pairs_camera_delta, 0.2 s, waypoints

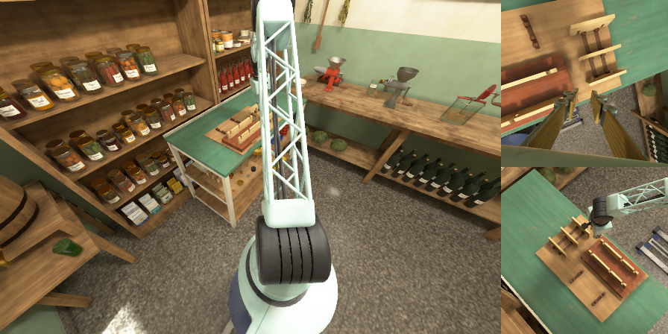R 101 -410 1204, 17 56 81, 87 -47 14, 34. Camera 768, 0 -67 -74

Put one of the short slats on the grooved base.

position x=+26 y=-27 z=+25 rotation rx=+13.2 ry=+17.9 rz=+22.6
